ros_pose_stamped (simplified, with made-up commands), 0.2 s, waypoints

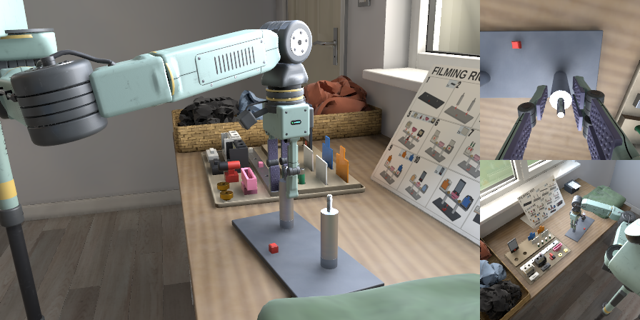R 680 -197 97, 0 0 -100, -14 99 0, 33. Base. Camera 464 -927 376, 17 94 -29, 98 -19 -5
pose: {position: {x: 0.6804, y: -0.1975, z: 0.0972}, orientation: {x: 0.069, y: -0.998, z: -0.002, w: 0.000}}
gripper: {position: 0.0335}
base: {forward: 0.0000, left: 0.0000, turn_left: 0.000}

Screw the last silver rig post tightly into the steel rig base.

pose: {position: {x: 0.6803, y: -0.1975, z: 0.0972}, orientation: {x: -0.014, y: -1.000, z: -0.002, w: 0.000}}
gripper: {position: 0.0145}
base: {forward: -0.0002, left: 0.0001, turn_left: 0.000}
